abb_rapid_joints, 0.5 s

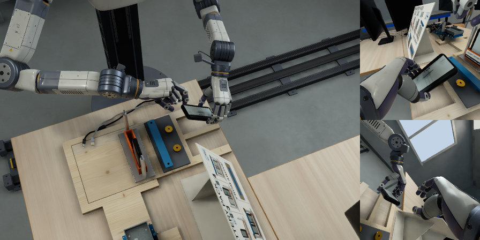R joints 49 40 -62 111 -105 30 143, 519 19 240, 42 44 -80, 1 87 49, 32, tips 15 24 124, 24 70 125, 6 70 125, -10 41 66, -21 39 59. L joints -1 17 -9 114 29 -57 24, 511 133 99, 14 -50 -86, -99 -3 -15, 60, tips 16 -7 125, 21 -82 125, 3 -82 125, -13 -81 121, -28 -79 109. Torso joints 732. Camera 1143 -249 1340, -45 20 -87, 37 93 2
T_ROB_R: MoveAbsJ [48.6,40.0,-62.2,111.2,-105.5,30.0,142.8], vmax, fine, tool0;
T_ROB_R: g_MoveTo 31.5;
T_ROB_R: Set_thumb [14.8,23.6,124.5];
T_ROB_R: Set_index [23.8,70.0,125.4];
T_ROB_R: Set_middle [6.4,70.2,125.3];
T_ROB_R: Set_ring [-10.1,40.7,65.7];
T_ROB_R: Set_little [-21.4,38.5,59.0];
T_ROB_L: MoveAbsJ [-1.2,16.6,-9.3,114.2,28.9,-57.1,24.0], vmax, fine, tool0;
T_ROB_L: g_MoveTo 60.2;
T_ROB_L: Set_thumb [15.7,-6.8,124.6];
T_ROB_L: Set_index [20.8,-82.0,125.2];
T_ROB_L: Set_middle [3.4,-82.1,125.1];
T_ROB_L: Set_ring [-12.8,-81.0,121.2];
T_ROB_L: Set_little [-27.7,-78.8,109.0];
Set_torso [731.9];

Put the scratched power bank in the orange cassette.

T_ROB_R: MoveAbsJ [48.8,38.8,-62.7,110.1,-105.0,30.7,142.7], vmax, fine, tool0;
T_ROB_R: g_MoveTo 31.8;
T_ROB_R: Set_thumb [14.6,23.1,124.8];
T_ROB_R: Set_ring [-10.2,40.8,65.2];
T_ROB_R: Set_little [-20.6,38.7,58.2];
T_ROB_L: MoveAbsJ [2.4,15.4,-6.6,106.9,52.5,-56.6,23.9], vmax, fine, tool0;
T_ROB_L: g_MoveTo 45.4;
T_ROB_L: Set_thumb [15.9,-37.7,119.7];
T_ROB_L: Set_index [20.1,-65.4,123.2];
T_ROB_L: Set_middle [3.8,-74.4,123.9];
T_ROB_L: Set_ring [-12.5,-76.8,121.2];
T_ROB_L: Set_little [-27.5,-79.2,109.0];
